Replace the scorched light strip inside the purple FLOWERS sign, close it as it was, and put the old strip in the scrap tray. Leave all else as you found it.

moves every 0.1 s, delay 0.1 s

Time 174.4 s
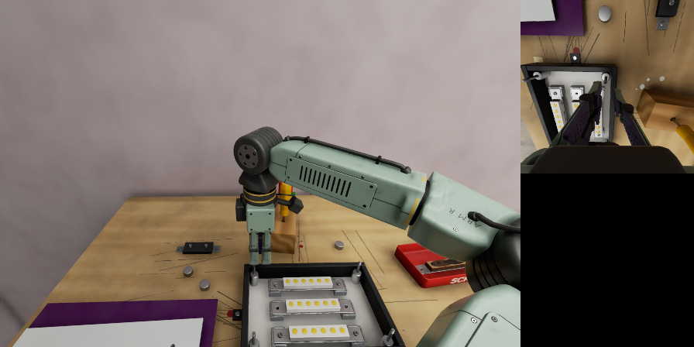C529 R499600347500600500497500600019e571549289

R457500530e467513544
R456500530501499501500e464510541
R455500531e460503536
R457501530501499500500e458500531
R458501529e458501527
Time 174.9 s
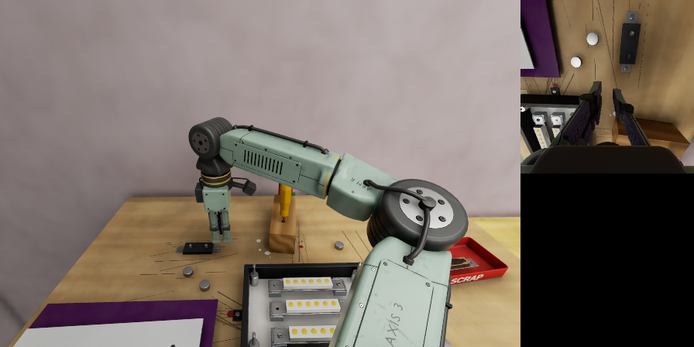C529 R476600364500600500496500600019e552552312

R465506524e465503521
R476513517e477506514
R487525510e491512509
R496534504e501515505
R500531500
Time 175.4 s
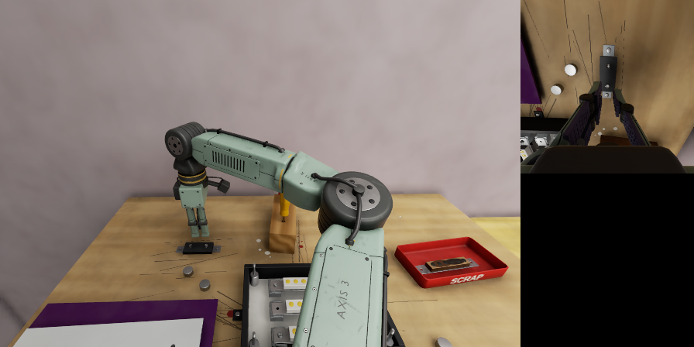C529 R462608373500600500495500600019e536554322

R501523500
R501512500
hold
hold
hold
R500503500
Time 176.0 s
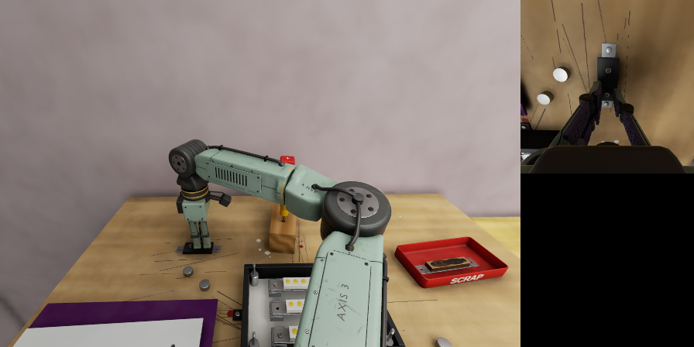C529 R462616373500600500495500600019e538559323

R501506500
R501508499
R500508499
R500505500
hold
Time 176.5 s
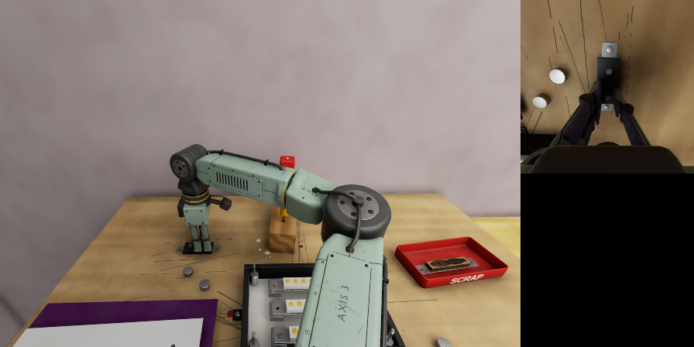C529 R462619373500600500495500600019e538561324

R500500500500499500500
R500500500500499500490
hold
hold
hold
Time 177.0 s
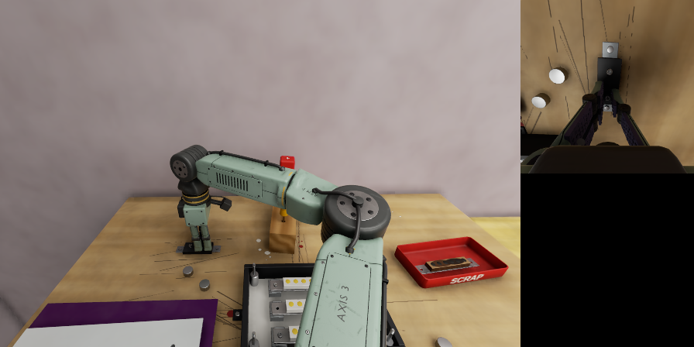C529 R462619373500600500494500600009e538561324

hold
hold
R500491500
R500480500e497488498
R500467500e496481496
R501461499e497481495
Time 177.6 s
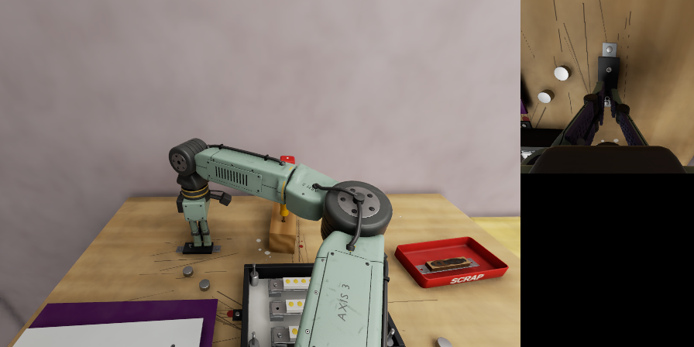C529 R462614373500600500494500600009e538559323

R506465494499502500500e502484493
R513474488499504500500e512487489
R524486477500506500500e527490482
R533495467500507500500e538493475
R540500461500509500500e544496468
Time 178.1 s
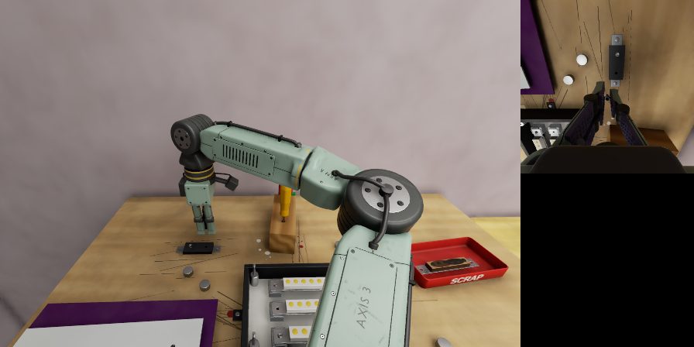C529 R470600365500600500501500600009e543551318

R541501461499510500500e543497465
R542501459499510500500e542498461
R542500459499510500500e539498458
R541501460499510500500e536500456
R541501460499510500500e533503454
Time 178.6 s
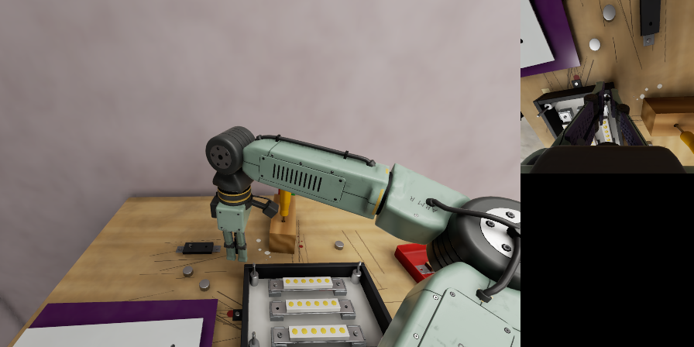C529 R491600344500600501518499598008e565549298

R539501461499509500500e530505453
R535503466499508500497e524507457
R525513476499506499500e518509469
R514524486499504499500e511511483
R506527494e506511494
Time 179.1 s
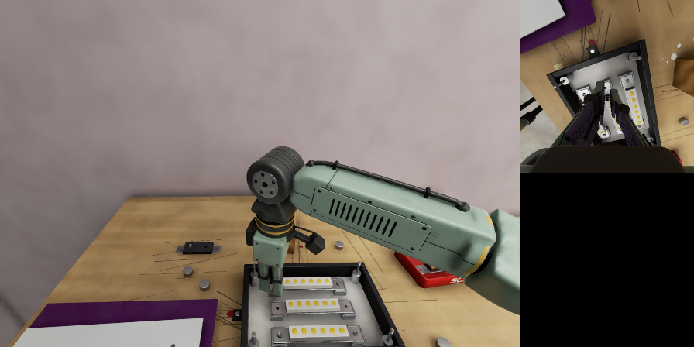C529 R508604328500600501532499595008e580552275

R502523498499500500500e504509499
R500512500
hold
R500500500
hold
R500501500
R500504500
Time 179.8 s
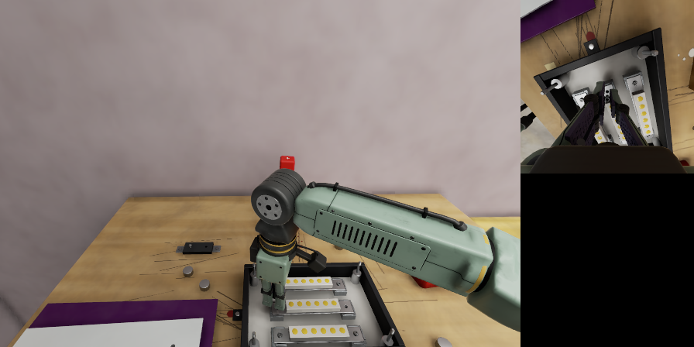C529 R509611327500600500533500595008e582556273

R501507500
R501506500
R501505500
hold
hold
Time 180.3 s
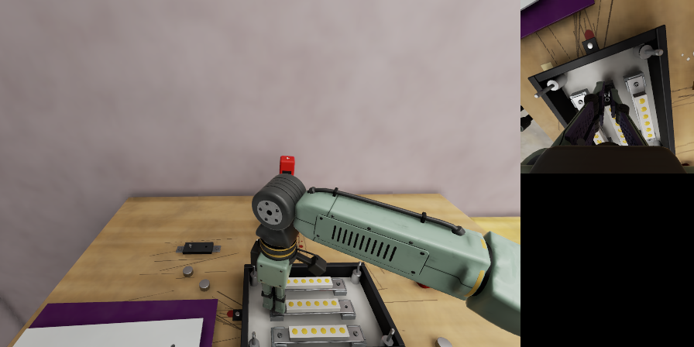C529 R509614327500600500533500595008e582557273

hold
R499500500
hold
R499502500
R500503500
R500503500
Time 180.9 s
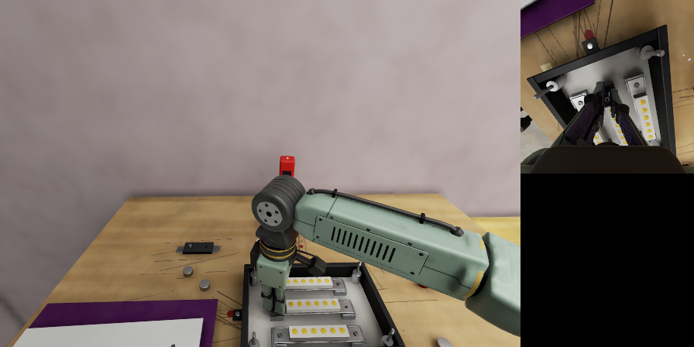C529 R509614327500600500533500595008e582557274

R500501500
hold
hold
R500501500
R500502500
R500502500
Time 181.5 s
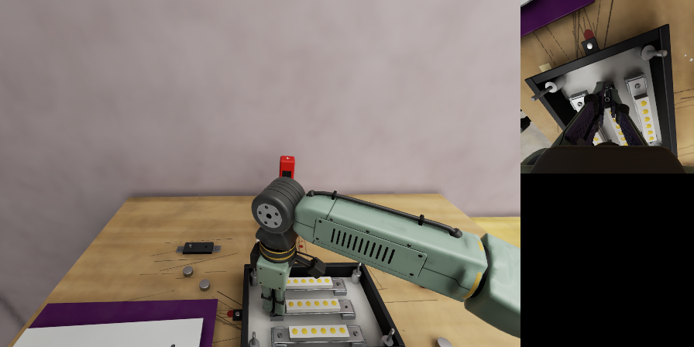C529 R509615327500600500533500595008e582558274

hold
hold
hold
R500500500500500500505
hold
hold
